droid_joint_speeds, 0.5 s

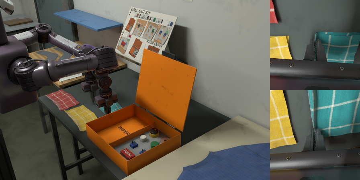R joints 100 35 -122 102 -62 2 -101, 459 -161 803, 0 0 -100, 98 -22 0, 2. L joints 94 12 -115 82 -67 7 57, 503 41 803, 0 0 -100, 98 -22 0, 3. Torso joints 684. Base. Camera -310 -1326 1646, 57 69 -45, 75 -66 -6

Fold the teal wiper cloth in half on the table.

[0.00, 0.00, 0.00, 0.00, 0.00, -0.01, 0.00, 1.00, 0.00, 0.00, 0.00, 0.00, 0.00, 0.00, 0.00, 0.96, 0.000, 0.000, 0.000, 0.000]
